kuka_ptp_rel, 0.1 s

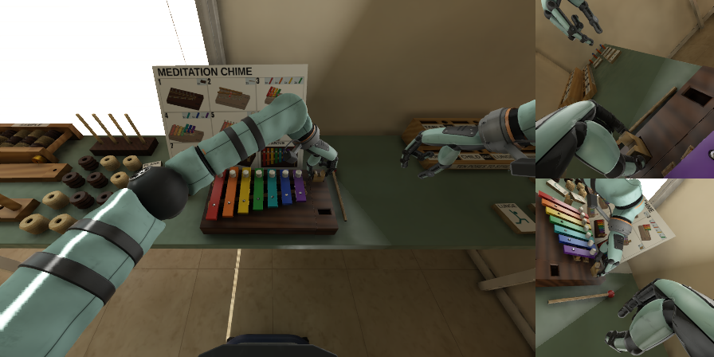R joints 59 105 -32 120 122 -63 21, 491 -304 952, 0 0 -100, 82 57 0, 13, tips 13 21 105, 13 57 106, 5 37 62. L joints 92 13 -50 60 107 -82 -9, 569 -144 847, 0 -1 -100, -1 100 -1, 18, tips 12 -18 104, 13 -59 106, 5 -38 53. Torso joints 134. Base. Head 0 34. Camera 227 -2 1234, 64 0 -77, 0 -100 0

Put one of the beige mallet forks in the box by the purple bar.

R: GRIP(13.6)
L: PTP_REL {A1 0.15, A2 0.05, A3 0.05, A4 0.01, A5 0.14, A6 -0.15, A7 0.12}
L: GRIP(22.0)
L: SET_thumb({thumb_x 0.0, thumb_y 2.5, thumb_z 0.0})
L: SET_index({index_x 0.0, index_y -3.0, index_z -0.1})
